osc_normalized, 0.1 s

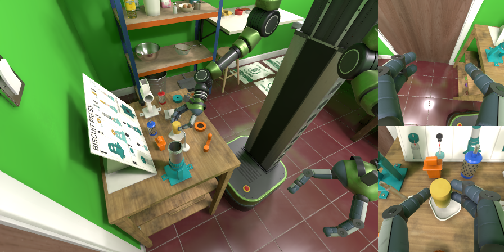R 508 -157 81, 82 1 -57, 1 -100 0, 31, tips 0 -25 145, 12 24 147, -12 23 147. L 437 354 243, 81 -9 -57, -11 -99 0, 82, tips 0 50 146, 12 -49 147, -12 -49 147. Base. Camera 743 302 662, -36 -55 -76, -85 53 1

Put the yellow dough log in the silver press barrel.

[0.036, 0.065, 0.137, 0.000, 0.001, 0.054, 0.74, 0.000, 0.000, 0.000, 0.000, 0.000, 0.000, 0.000, 0.000, 0.000, 0.000, 0.000, 0.000, 0.000, 0.000, 0.000, -0.31, 0.000, 0.000, 0.000, 0.000, 0.000, 0.000, 0.000, 0.000, 0.000, 0.000, 0.000, 0.000]
